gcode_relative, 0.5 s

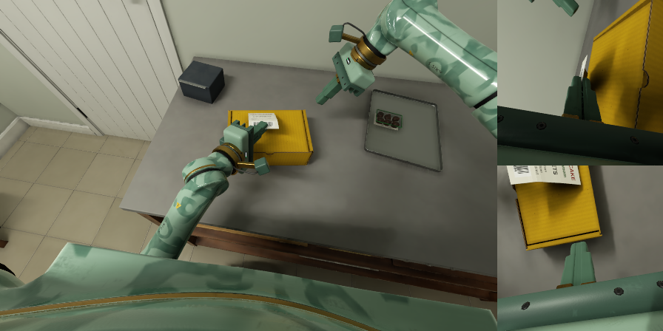R 593 -122 152, -6 43 -90, 99 16 1, 0. L 492 23 131, 87 -44 -21, -25 -4 -97, 0. Base. Head 8 61. Camera 155 9 537, 48 7 -87, 14 -99 0

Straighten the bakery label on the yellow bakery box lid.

T1 G91 G1 X0.2 Y-0.3 Z-0.3
T2 G91 G1 X3.2 Y-10.7 Z-5.3 A0.0 B0.0 C0.0 S0.0
